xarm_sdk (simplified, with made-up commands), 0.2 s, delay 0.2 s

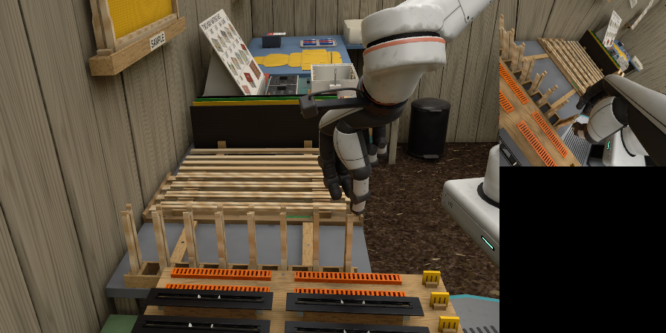R 511 211 177, -9 1 -100, 13 -99 -2, 33, tips 21 39 176, 34 93 178, 9 94 178, -14 57 94, -31 55 85. Base. Camera 703 847 537, -5 -91 -42, -100 8 -5
arm.set_servo_cartesian([510.6, 211.0, 177.3, -178.9, 5.3, 7.8])
arm.set_gripper_position(208)
arm.move_thumb(21.0, 39.2, 176.2)
arm.move_index(33.7, 93.5, 177.6)
arm.move_middle(8.9, 94.1, 178.1)
arm.move_ring(-14.3, 56.8, 93.7)
arm.move_little(-30.6, 55.1, 84.6)
base.move(0.0, 0.0, 0.0)

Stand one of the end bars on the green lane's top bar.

arm.set_servo_cartesian([511.5, 211.4, 164.1, -179.4, 5.6, 7.7])
arm.move_thumb(21.1, 39.0, 176.3)
arm.move_middle(8.8, 93.5, 178.1)
arm.move_ring(-14.4, 56.8, 93.6)
arm.move_little(-30.2, 55.1, 84.7)
base.move(-0.1, 0.0, 0.0)
